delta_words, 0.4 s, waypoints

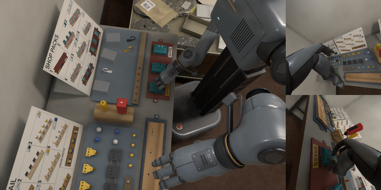R 144 1071 478, -45 89 5, -59 -26 -76, 5, tips 18 31 108, 25 61 108, 6 44 75, -13 40 66. L 120 540 43, 0 100 0, 94 0 34, 96, tips 17 13 122, 29 -106 123, 6 -107 125, -18 -107 121. Base. Camera 1097, 5 93 36, 100 -6 0

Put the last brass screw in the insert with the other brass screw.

R right 3 up 21 near 1 tipaway 0 open 1t499500500i500500500m500500499r500500500 L right 0 B500500500
